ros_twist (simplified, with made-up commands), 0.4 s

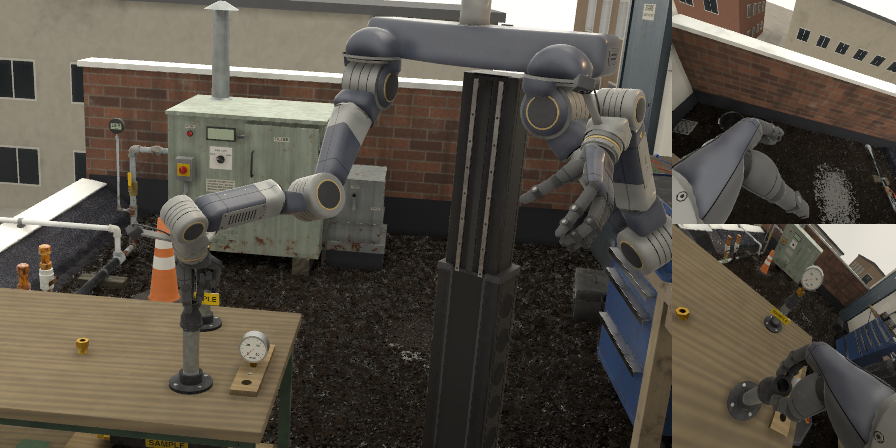R 501 -325 178, 1 0 -100, -86 -51 -1, 25, tips 15 27 124, 24 67 125, 6 66 125, -10 43 56, -22 42 50. L 423 345 488, 51 -56 -66, -60 -78 20, 96, tips 15 12 123, 21 -106 124, 4 -106 125, -13 -107 122, -28 -104 102. Base. Camera 1568 770 803, -78 -55 -28, -59 81 5

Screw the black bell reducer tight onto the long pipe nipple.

right_twist: {linear: {x: 0.000, y: 0.000, z: 0.000}, angular: {x: 0.00, y: 0.02, z: -0.56}}
right_gripper: {position: 0.009}
right_thumb: {thumb_x: -0.002, thumb_y: -0.004, thumb_z: 0.000}
right_index: {index_x: 0.000, index_y: 0.004, index_z: 0.001}
right_middle: {middle_x: 0.000, middle_y: 0.000, middle_z: 0.000}
right_ring: {ring_x: 0.000, ring_y: 0.000, ring_z: 0.000}
right_little: {little_x: 0.000, little_y: 0.000, little_z: 0.000}
left_twist: {linear: {x: -0.001, y: -0.002, z: 0.001}, angular: {x: 0.00, y: 0.00, z: 0.00}}
left_gripper: {position: 0.096}
left_thumb: {thumb_x: 0.000, thumb_y: 0.000, thumb_z: 0.000}
left_index: {index_x: 0.000, index_y: 0.000, index_z: 0.000}
left_middle: {middle_x: 0.000, middle_y: 0.000, middle_z: 0.000}
left_ring: {ring_x: 0.000, ring_y: 0.000, ring_z: 0.000}
left_little: {little_x: 0.000, little_y: 0.000, little_z: 0.000}
cmd_vel: {linear: {x: 0.000, y: 0.000}, angular: {z: 0.000}}
